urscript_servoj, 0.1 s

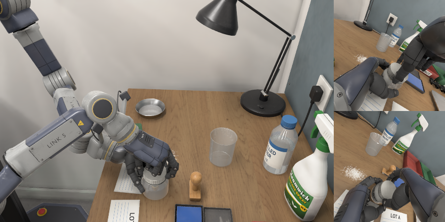R joints 37 42 -68 95 15 -80 43, 552 -147 78, 1 0 -100, 100 -8 1, 52, tips 12 13 124, 25 80 125, 6 82 125, -10 43 56, -22 42 51. L joints -17 23 -47 67 -53 -49 155, 548 -143 35, 58 -70 -42, -77 -64 0, 64, tips 15 -7 125, 24 -86 126, 7 -85 125, -10 -43 56, -22 -41 51. Torso joints 685. Camera 613 -655 654, -5 80 -60, 100 6 0
servoj([0.6406, 0.7359, -1.1907, 1.6527, 0.2632, -1.3991, 0.7464]) # right
rq_move(116) # right
set_thumb([0.012, 0.013, 0.124]) # right
set_index([0.025, 0.080, 0.125]) # right
set_middle([0.006, 0.082, 0.125]) # right
set_ring([-0.010, 0.043, 0.056]) # right
set_little([-0.022, 0.042, 0.051]) # right
servoj([-0.2893, 0.4013, -0.8128, 1.1737, -0.9199, -0.8527, 2.7080]) # left
rq_move(86) # left
set_thumb([0.015, -0.007, 0.125]) # left
set_index([0.024, -0.086, 0.126]) # left
set_middle([0.007, -0.085, 0.125]) # left
set_ring([-0.010, -0.043, 0.056]) # left
set_little([-0.022, -0.041, 0.051]) # left
set_torso([0.685])

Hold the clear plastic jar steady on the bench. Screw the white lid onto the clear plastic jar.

servoj([0.6343, 0.7416, -1.1875, 1.6488, 0.2684, -1.4121, 0.7492]) # right
rq_move(155) # right
set_thumb([0.017, 0.034, 0.121]) # right
set_index([0.023, 0.070, 0.124]) # right
set_middle([0.006, 0.070, 0.123]) # right
set_ring([-0.010, 0.044, 0.056]) # right
set_little([-0.021, 0.042, 0.051]) # right
servoj([-0.2943, 0.4044, -0.8117, 1.1672, -0.9232, -0.8603, 2.7176]) # left
rq_move(124) # left
set_thumb([0.018, -0.048, 0.117]) # left
set_index([0.022, -0.069, 0.125]) # left
set_middle([0.006, -0.062, 0.119]) # left
set_little([-0.021, -0.041, 0.052]) # left
